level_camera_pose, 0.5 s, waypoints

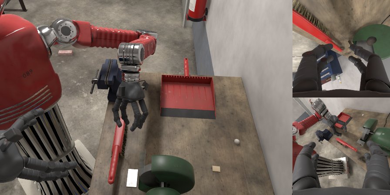R -211 484 290, 49 60 64, 60 31 -74, 126, tips 18 -74 147, 18 74 147, -18 74 147, -18 -74 147. L -49 688 487, -3 80 -59, 77 -36 -53, 42, tips 18 29 147, 18 -29 147, -18 -29 147, -18 29 147. Camera 858, 1 75 66, 100 -1 0
R447621322549560564560531426126t500500500i500500500m500500500r500500500 L488672372497580441577464447042t500500500i500500500m500500500r500500500

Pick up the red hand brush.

L474680360495591459599498485043t500500501
